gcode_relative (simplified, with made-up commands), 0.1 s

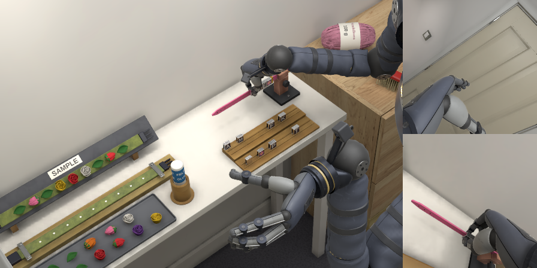R 467 -399 91, 1 -5 -100, 59 -81 4, 0, tips 18 36 124, 16 58 126, 6 45 63, -10 43 56, -22 42 51. L 501 420 609, 100 -1 8, -1 -100 6, 96, tips 15 12 123, 21 -106 124, 4 -106 125, -13 -107 122, -28 -104 102. Base. Camera 466 1083 1486, 8 -68 -73, -100 -2 -9

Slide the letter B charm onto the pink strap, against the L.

T1 G91 G1 X0.7 Y0.7 Z6.4 A0.1 B0.1 C0.3 S3.4
T1 M100 (thumb) 0.4 -1.8 0.1
T1 M100 (index) 0.0 1.5 0.2
M100 (base) -0.1 0.0 -0.1
